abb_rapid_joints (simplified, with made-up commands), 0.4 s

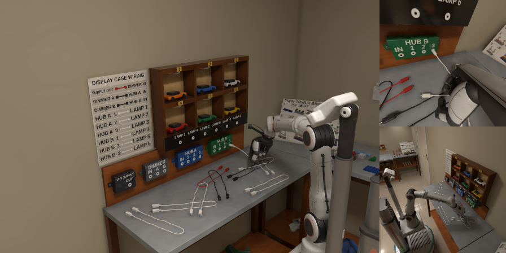R joints 31 7 98 -1 51 3, 624 -240 48, 14 36 -92, 69 -70 -17, 6, tips 24 47 154, 25 87 156, 9 62 105, -14 57 94, -30 55 84. Torso joints 290. Base. Camera -475 1135 835, 72 -62 -31, -66 -75 -4
MoveAbsJ [30.7,7.2,98.1,-0.6,50.6,2.9], v10, fine, tool0;
g_MoveTo 6.3;
Set_thumb [23.9,46.9,154.2];
Set_index [25.2,87.3,156.3];
Set_middle [8.8,61.8,104.9];
Set_ring [-13.7,56.9,93.8];
Set_little [-30.0,55.3,84.2];
Set_torso [289.9];
Set_base [0.0,0.0,0.0];

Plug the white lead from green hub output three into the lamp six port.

MoveAbsJ [35.6,10.0,98.6,21.7,51.8,-27.3], v300, fine, tool0;
g_MoveTo 6.2;
Set_thumb [24.0,47.0,154.1];
Set_index [25.1,86.8,156.2];
Set_middle [8.6,62.4,104.7];
Set_ring [-13.8,56.9,93.8];
Set_little [-29.7,55.2,84.2];
